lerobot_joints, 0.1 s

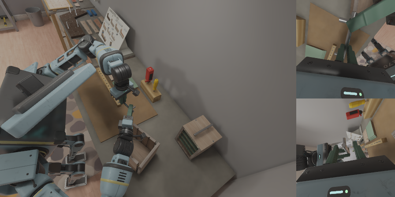R joints 116 54 -79 120 119 -9 59, 528 -42 257, 34 94 -2, -1 -2 -100, 45. L joints 155 13 -94 82 120 -96 10, 495 17 264, 0 -1 -100, -87 -49 0, 11. Torso joints 298. Base. Camera 431 -471 944, 24 56 -79, 96 -26 11
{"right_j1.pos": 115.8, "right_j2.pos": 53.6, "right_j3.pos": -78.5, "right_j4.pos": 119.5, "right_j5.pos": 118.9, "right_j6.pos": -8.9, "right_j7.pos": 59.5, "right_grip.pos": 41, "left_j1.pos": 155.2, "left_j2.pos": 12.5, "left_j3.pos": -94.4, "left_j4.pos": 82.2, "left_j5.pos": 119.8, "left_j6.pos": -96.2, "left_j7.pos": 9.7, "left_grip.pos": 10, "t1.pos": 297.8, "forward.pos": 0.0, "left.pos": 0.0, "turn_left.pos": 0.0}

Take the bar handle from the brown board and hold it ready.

{"right_j1.pos": 113.7, "right_j2.pos": 53.3, "right_j3.pos": -76.2, "right_j4.pos": 119.0, "right_j5.pos": 120.0, "right_j6.pos": -10.5, "right_j7.pos": 57.7, "right_grip.pos": 4, "left_j1.pos": 155.1, "left_j2.pos": 12.6, "left_j3.pos": -94.5, "left_j4.pos": 82.2, "left_j5.pos": 119.8, "left_j6.pos": -96.1, "left_j7.pos": 9.7, "left_grip.pos": 0, "t1.pos": 298.5, "forward.pos": 0.2, "left.pos": -0.1, "turn_left.pos": 0.0}
